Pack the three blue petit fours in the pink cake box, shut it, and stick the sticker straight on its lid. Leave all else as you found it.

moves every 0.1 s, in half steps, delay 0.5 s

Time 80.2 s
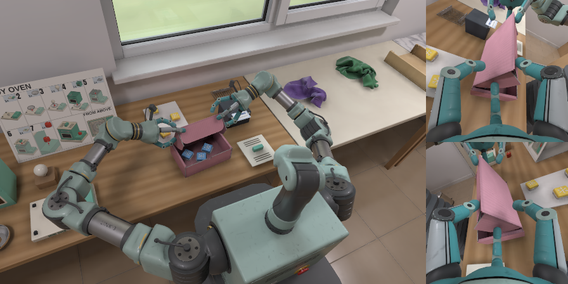C551 R521704446423541452495572569067t500458647i534520647m462520647e615700426 L480704423583541538555428458054t500544646i527484645m475481644e415683332

R507522476546494485500t500504500i501501501m502497500 L514522482513506546500t500498500i504498501m495500502
R506518480546498479500i501502501 L508514484510500549500
R506516482545502475500t500501500i502503501m497501501 L506510484506498552500t500500501
R505512486542502476500t500499500i502503501m496501501 L505508486505498548500i501499500m498500500
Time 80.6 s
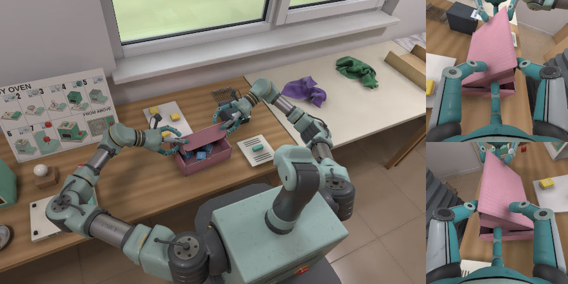C551 R524711439429546446483563576054t500461646i525514644m469521645e618700425 L484711418584546530554438444051t500541646i526485645m476483644e414683332

R505510488536502479500m496502501 L504508489504498542500i501499500
R504508493527502485500t500499500i501502500m496502500 L502506491503498530500
Ri500502500m497501500 Lt500500499
hold
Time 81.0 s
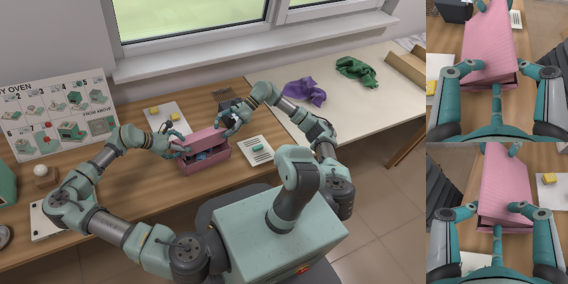C551 R526715437435563458485543589053t500462646i529515645m472517645e622697425 L486716415571563531566456438057t500540646i531483646m471483646e414676333

Rt500500501i499502500
Rt500501500i498501500
Rt500503500i496499500m502499500
Rt500503499 Lt500497500
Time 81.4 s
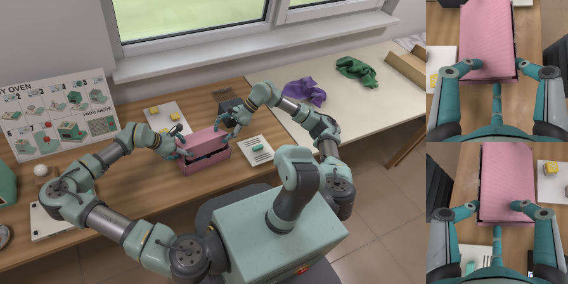C551 R527717435442576472489527596060t500459646i533517646m468519646e623693426 L486717414556576533574473438060t500542647i532481646m469483646e415669335

R501504498506500501500t500501500i498500500m501500500 L501502496503500505500t500499500i499500500
R503512493517500504500t500499500i500500499m499501500 L503512493513500511500t500501500i500501500
R506520490526500506500t500499500i501501500m497501500 L504520489521500518500i501499500m499499500
R507526488533500509500t500499500m498501500 L505526486526500523500t500501500i501499500
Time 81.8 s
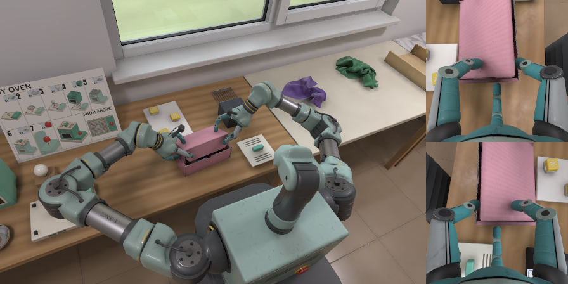C551 R527718435442577473490526596062t500458647i533518646m467519646e623693426 L486718413554577533574474438061t500543646i533481646m469483646e415668335

R505522488529500508500 L508516484524498521500
R504514493520500506500 L510498483
R501506496 L515482478
Rt500502500 L520474473t500499500
L524478472t500497500i501499500m496498500
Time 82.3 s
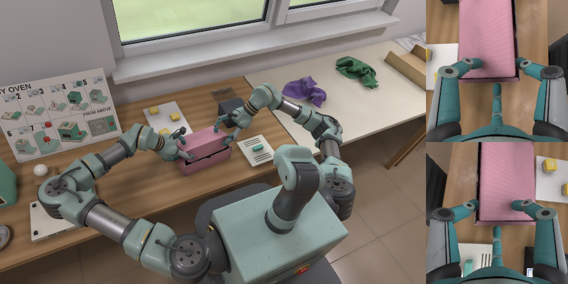C551 R527720435441578480490517598064t500457647i534518646m467519646e626695424 L486720413549578539576483437063t500545647i534482646m469482646e414668334

Ri498499500 L522492472
R501494496t500503500 L517508477
R505484488 L510518483i501499500
R516472488t500503500i498498499 L507526488
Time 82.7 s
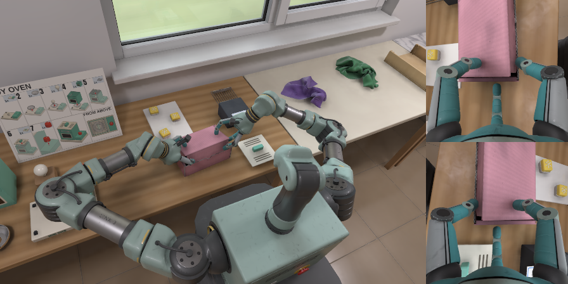C551 R528722434438578489489506599067t500455647i535519646m466519646e629697423 L487720410543578546577494437064t500545647i535481647m468482646e414667332

R531458493i498498499 L505530488e503514505
R548454503i501501500m499501500 L508540490
R564456518i502502501 L506546490i498500500
R569466529m498501501 L506548492
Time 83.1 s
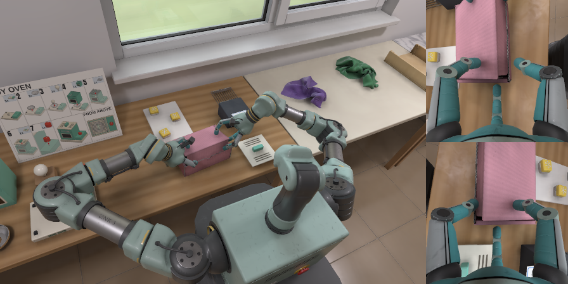C551 R528722434438578489489506599066t500456647i535520646m466519646e629696423 L491719406543578546577495437066t500542647i535480647m465480646e414667332

R560472529e536484487 L505544495i497500500
R544480522i501501500 L503534497
L501522498
L501506498i497501501
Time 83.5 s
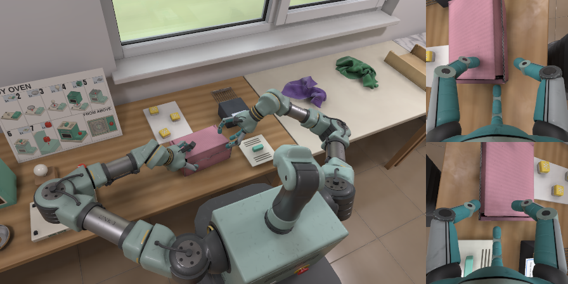C551 R533716433438578489489505599064t500458647i534519646m466520646e634692422 L491724405543578546577495437068t500542647i538479646m465480646e414670332

R504496501 L501498498i495501501
L501478498i493501501
L502450500i493501500
L501428498i494501499
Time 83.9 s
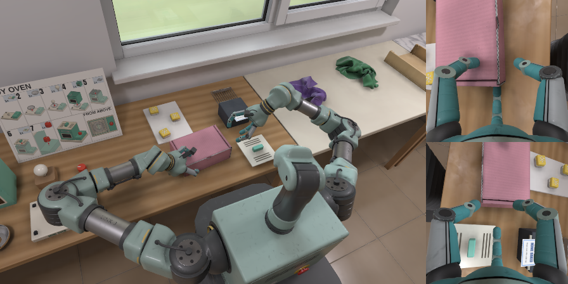C551 R542713438438578489489506599067t500458647i536520646m464521647e640690420 L492730405543577546577495437068t500542647i538479646m465480646e414673332

L501418498i500500499
L501432496i502500500
L500456498i503500500
Li502500500
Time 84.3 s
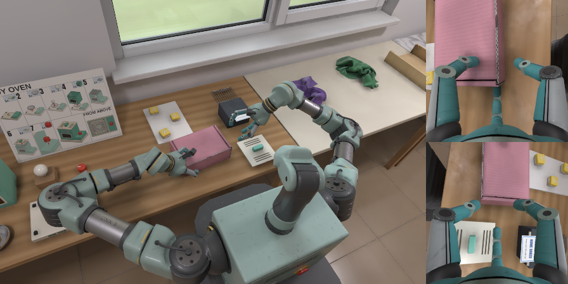C551 R542712438438578489489506599067t500458647i536520646m464521647e640690419 L492729405543578546577495437067t500542647i536479647m465480646e414672332

L500490498
hold
hold
hold
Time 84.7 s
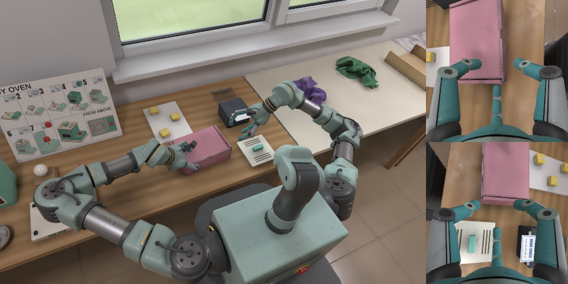C551 R543712438438578489489506599067t500458647i536520646m464521647e640690419 L492718404543578546577495437065t500542647i534479647m465480646e414666332

R513502509493506506500t500509500i493496501m508496500 L502496500497494497500t500492500i493504500m507504501
R522506524488512509500t500513500i490494501m511494500 L503496503492490494500t500488500i490506500m510505501e504492509
R531512534480516513500t500513500i490494500m511494500 L504494509485480489500t500488500i490506500m510506500
R534514539479518515500t500506500i494497500m505497500 L504492516480474484500t500488500i490506500m511506500
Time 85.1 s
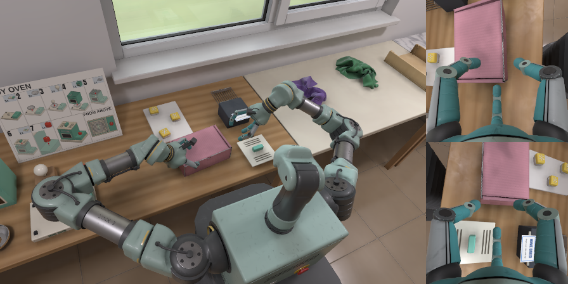C551 R542712438438578489489506599067t500458647i536520646m464521647e640690419 L492716404543578546577494437066t500542647i536479647m465480646e414665332

R535514543479520515500t500504500i495497500m505497500 L503494520475468481500t500488500i490506500m511506500
R535514543479520515500t500507497i491495497m508495497 L501494522473466480500t500488500i489506500m511506500
R533514544479520515500t500502500i497499500m502498500 L502496524472464478500t500497499i496502498m505503498
R533514544479520515500 L500496525472464478500t500487495i484509492m516509492
